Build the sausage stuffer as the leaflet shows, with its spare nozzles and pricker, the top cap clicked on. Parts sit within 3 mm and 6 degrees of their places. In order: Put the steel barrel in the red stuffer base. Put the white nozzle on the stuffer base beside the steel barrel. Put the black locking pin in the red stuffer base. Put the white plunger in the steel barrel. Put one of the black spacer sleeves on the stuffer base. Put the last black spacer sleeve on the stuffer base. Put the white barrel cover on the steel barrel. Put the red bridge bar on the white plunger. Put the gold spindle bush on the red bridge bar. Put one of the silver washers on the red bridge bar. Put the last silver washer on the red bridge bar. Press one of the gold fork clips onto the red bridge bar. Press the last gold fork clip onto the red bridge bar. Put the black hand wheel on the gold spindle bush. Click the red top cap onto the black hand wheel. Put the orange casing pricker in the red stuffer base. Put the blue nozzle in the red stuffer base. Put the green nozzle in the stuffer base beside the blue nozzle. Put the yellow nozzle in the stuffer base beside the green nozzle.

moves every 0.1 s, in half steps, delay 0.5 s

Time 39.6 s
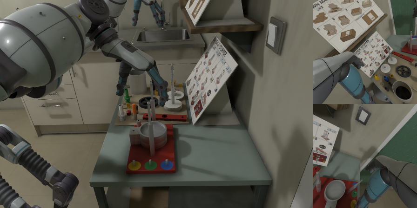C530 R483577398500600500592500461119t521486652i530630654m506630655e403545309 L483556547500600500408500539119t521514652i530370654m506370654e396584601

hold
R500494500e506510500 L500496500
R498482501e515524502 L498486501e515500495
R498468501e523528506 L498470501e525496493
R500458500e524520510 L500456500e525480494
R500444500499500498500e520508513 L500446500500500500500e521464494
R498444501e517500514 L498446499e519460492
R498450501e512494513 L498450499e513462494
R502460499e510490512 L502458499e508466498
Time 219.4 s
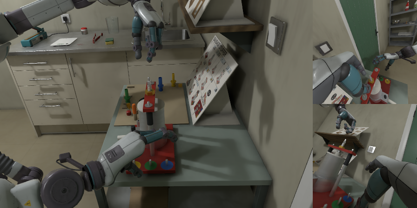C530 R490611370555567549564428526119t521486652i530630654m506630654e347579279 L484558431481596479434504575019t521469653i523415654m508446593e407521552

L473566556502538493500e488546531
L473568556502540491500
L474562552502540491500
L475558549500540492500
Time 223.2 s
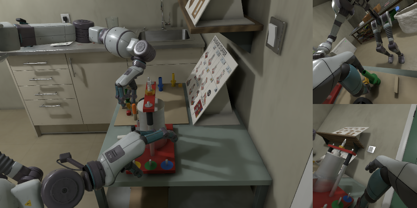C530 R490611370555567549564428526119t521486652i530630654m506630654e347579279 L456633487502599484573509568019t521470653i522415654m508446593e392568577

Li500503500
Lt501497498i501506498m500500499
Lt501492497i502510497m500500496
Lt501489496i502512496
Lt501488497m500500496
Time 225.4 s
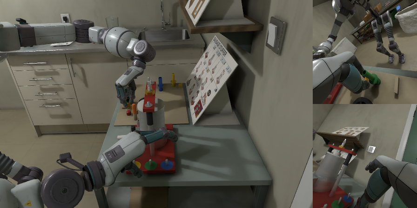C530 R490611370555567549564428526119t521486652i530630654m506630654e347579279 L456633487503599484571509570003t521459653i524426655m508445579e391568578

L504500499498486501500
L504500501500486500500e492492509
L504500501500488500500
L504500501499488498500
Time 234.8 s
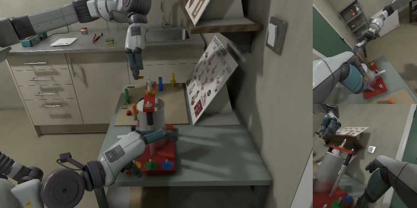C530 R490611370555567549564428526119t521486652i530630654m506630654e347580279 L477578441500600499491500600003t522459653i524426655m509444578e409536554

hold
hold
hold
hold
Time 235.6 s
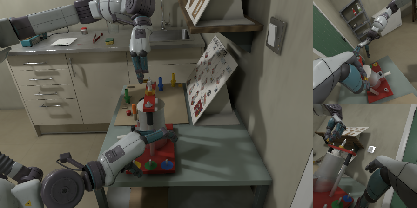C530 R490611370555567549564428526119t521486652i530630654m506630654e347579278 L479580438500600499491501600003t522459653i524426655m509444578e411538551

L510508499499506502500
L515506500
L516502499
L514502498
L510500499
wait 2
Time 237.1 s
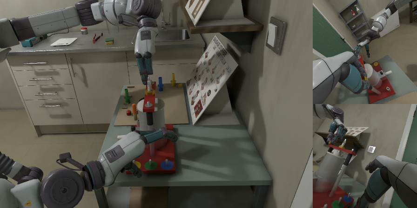C530 R490611370555567549564428526119t521486652i530630654m506630654e347579278 L483581438499600498494501600005t522460653i524425655m509444578e413540548

hold
Lm500501502
Lt500501500m500501507
L500500500498496501500t499501500
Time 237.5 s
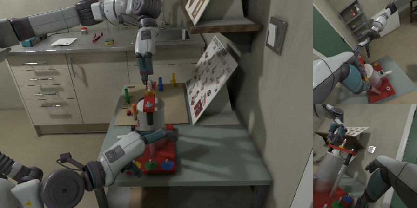C530 R490611370555567549564428526119t521486652i530630654m506630654e347579279 L483581438499600498494501600007t522461653i524423655m509444578e413540548

L496500499496490499500m500501509e493492512
L494502500496484499500m500499505
L492500500495480497500m500499504
L492502500493478498500m500500503
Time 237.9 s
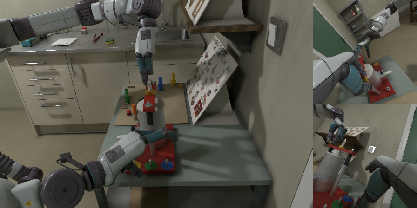C530 R490611370555567549564428526119t521486652i530630654m506630654e347579279 L483581438499600498494501600011t522464653i523420655m509445581e413540548

L492500502493478498500m500500503
L492502502493478498500
L492502500495478497500m500500502
L491502498495480497500
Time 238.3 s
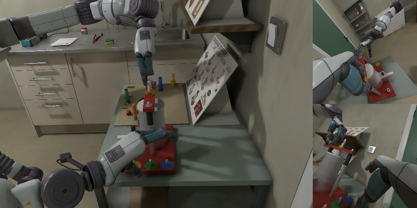C530 R490611370555567549564428526119t521486652i530630654m506630654e347579279 L482582438500600496484504599012t522465653i523419655m509445589e411538552

L494500495493480498500e488482516
L498502494493478498500
L501500489494478495500
L501500489494478495500
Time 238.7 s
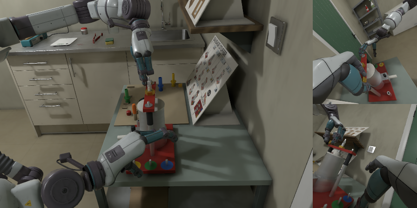C530 R490611370555567549564428526119t521486652i530630654m506630654e347579279 L481582438502600492468509594012t522465653i523419655m509445592e407538558

L501500489494480495500
L502500491495480497500
L502500491497482497500
L507502494497486497500
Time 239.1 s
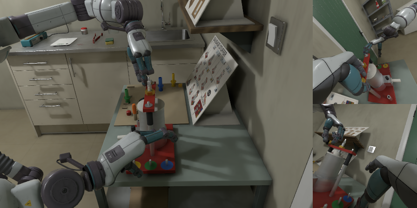C530 R490611370555567549564428526119t521486652i530630654m506630654e347579278 L480582437506599488455513588012t522465653i523419655m509445593e405534560

L515502495
L520502498
L520502498
L520504498
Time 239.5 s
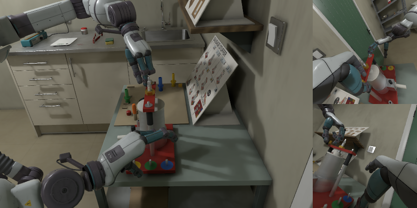C530 R490611370555567549564428526119t521486652i530630654m506630654e347579278 L481582435510599486443517580012t522465653i523419655m509445593e404531561

L522504498t497496499e507500489
L522506498t494494499e505494490
Lt492492499e504496493
Lt489489498
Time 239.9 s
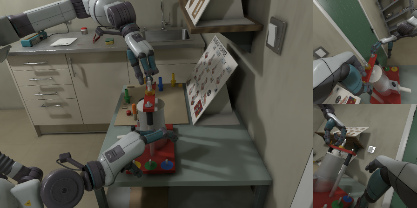C530 R490611370555567549564428526119t521486652i530630654m506630654e347579278 L484582434511598486441518579015t524468654i523419655m509445593e405532560

Lt488487497
L509504502t487485497
L502504501t487484496
L494504502t487484496
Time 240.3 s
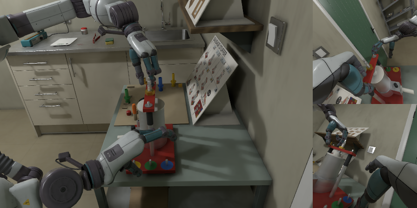C530 R489611370555567549564428527119t521486652i530630654m506630654e347579279 L486582433510598486440517578020t528472655i523419655m509445593e406531558

L486502502t488485496
L489488520t489487496
L504462549
L511454559
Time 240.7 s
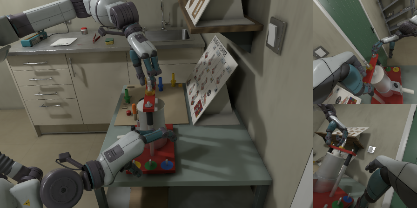C530 R490610370555567549564428526119t521486652i530630654m506630654e347579278 L485583433510598486440518578016t525469654i523419655m509445593e406531558

L510472539t496495498
Lt503503501
Lt508509503
Lt508509503
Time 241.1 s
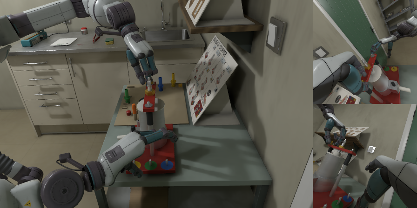C530 R490611369555567549564428526119t521486652i530630654m506630654e347579278 L483580437511598486440518578007t517459652i523419655m509445593e403531562

hold
Lt502503501
hold
hold
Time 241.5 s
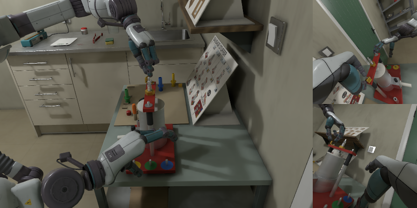C530 R490611370555567549564428526119t521486652i530630654m506630654e347580279 L484577442511598486441518579005t516458651i523419655m509445593e401531565

L499486498502508501500t500503500i499498500
L500472500502516501500t500506500i499494500e504494493
L500466500505526503500t500508500i499492500e509496487
L499470498505532503500
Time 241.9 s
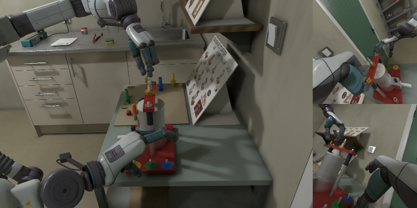C530 R490611370555567549564428527119t521486652i530630654m506630654e347579278 L484577442511598486441518579012t521464653i523419655m509445593e401531565

L499470496506536505500
L498468494506538505500
L498470494507536502500
L496476495507530502500e520500469
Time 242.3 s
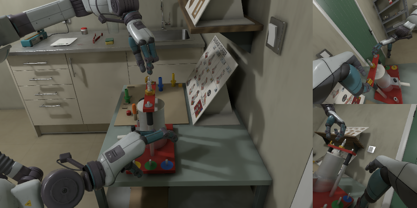C530 R490611370555567549564428526119t521486652i530630654m506630654e347580278 L484572442509599487449516585019t521470654i522414655m509445593e402530563

L498484499504522501500e514496477
L499490498502518501500e513498480
L502498499502514501500
L502500499502514501500
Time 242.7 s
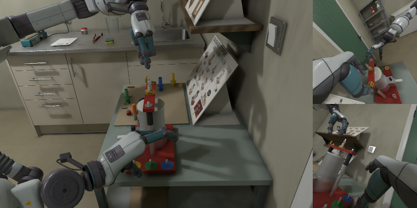C530 R490611370555567549564428526119t521486652i530630654m506630654e347580278 L483566441504599489472512595024t521473654i522411655m509445593e407533558

L500506500504514501500
L501504498504516501500
L501504498502516501500
L501508498502518501500
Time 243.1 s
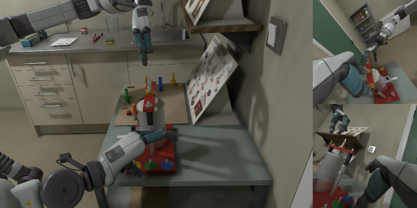C530 R490611370555567549564428526119t521486652i530630654m506630654e347579279 L483563441502600491486509599024t521473654i522411655m509445593e409532553

L503514497504524501500
L503522495506530500500e520506463
L505528494508534498500e520506461
L505530494508536498500e519508459
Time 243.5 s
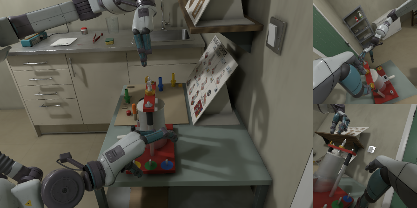C530 R490611370555567549564428526119t521486652i530630654m506630654e347579279 L483564440500600493497507600024t521473654i522411655m509445593e411534550

L503530497506528498500
L503528497504518501500
L502520499
L500508500502502499500
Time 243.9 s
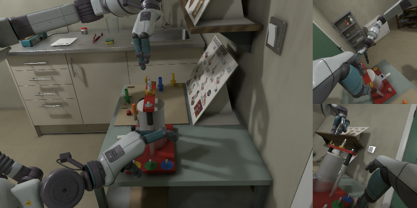C530 R490611370555567549564428527119t521486652i530630654m506630654e347579279 L484568440500600496517504599024t521473654i522411655m509445593e415536543

hold
hold
hold
hold
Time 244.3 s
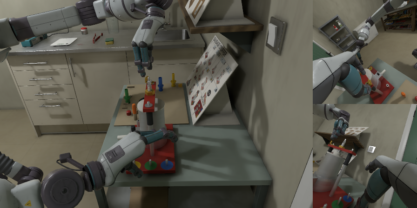C530 R490611370555567549564428526119t521486652i530630654m506630654e347579279 L484574439500600499531501595024t521473654i522411655m509445593e418538538

L500514500500502500500t500495500i500503500
L501528502t500492500i500506500
L501534502500504500500t500489500i501509500
L501528502t500489500i501511500
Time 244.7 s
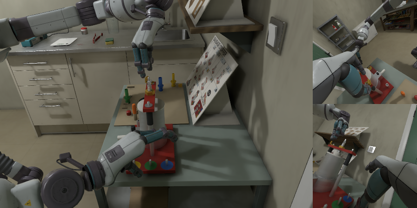C530 R490611370555567549564428526119t521486652i530630654m506630654e347579279 L484574440500600500531500595024t521473654i522411655m509445593e418538538

L500518500t500489500i501511500
Lt500498499i500503499
Lt501495498i501506498m500500498
Lt501490496i502511496m500501496
Lt501487496i502513496
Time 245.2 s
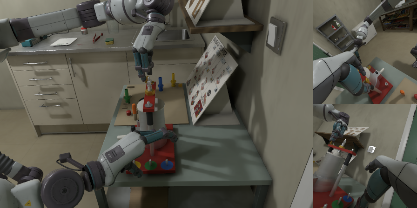C530 R490611370555567549564428526119t521486652i530630654m506630654e347579279 L484579440501600500533500594012t521464654i523418655m509445593e418542538

Lm500500496
Li502513496m500500496
Lm500500496
Lm500500496
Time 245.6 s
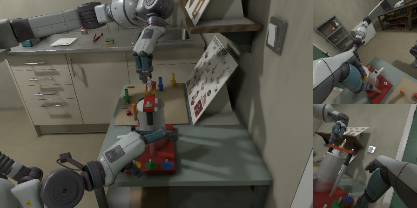C530 R490611370555567549564428526119t521486652i530630654m506630654e347579279 L484581440501600500533500594004t521459653i524424655m509445592e418542539

hold
Lt502488496m500500496
hold
Lm500500496
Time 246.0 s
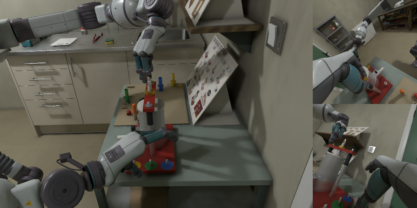C530 R490611370555567549564428526119t521486652i530630654m506630654e347579279 L484581440501600500533500594002t521458653i524425654m509446587e418542539

L499498498500494500500
L498498499500486500500e491492517
L498500499500480500500t502488497m500498499
L498500499500478500500
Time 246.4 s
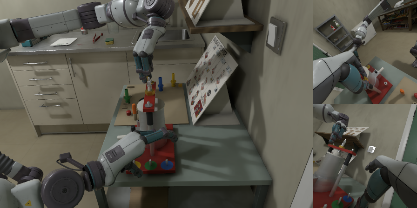C530 R490611370555567549564428526119t521486652i530630654m506630654e347579279 L484581440501600500533500594002t521458652i524425654m509446582e418542539

L499500498498476501500
L499500496498476501500
L497502497500476500500e488488522
L498502499500476500500
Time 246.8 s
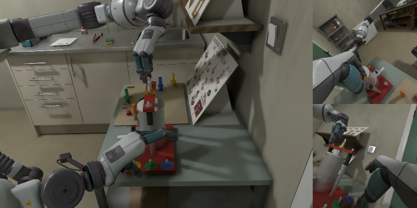C530 R490611370555567549564428526119t521486652i530630654m506630654e347579279 L484581440501600500527500596002t521458652i524425654m509446579e417541541

L498502499499476498500
L499500498499478498500
L499500498500480500500
L499500498498484501500
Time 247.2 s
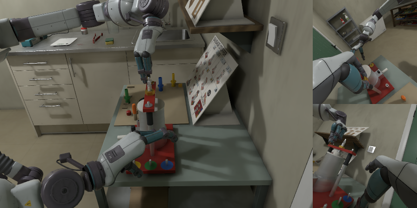C530 R490611370555567549564428526119t521486652i530630654m506630654e347579279 L484581439500600500511500599003t522458653i524425654m509444579e415540545

hold
hold
L500500500500500500500
hold
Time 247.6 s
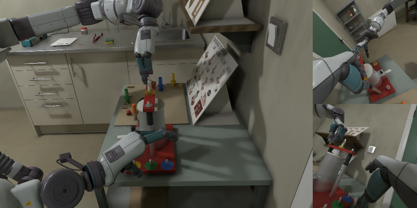C530 R490611370555567549564428526119t521486652i530630654m506630654e347579278 L484581438501600500494500600003t521458653i524425654m509444579e413538548

hold
Lt501494498i501506498
Lt500499500i500501500
Lt500501500i500499500
hold
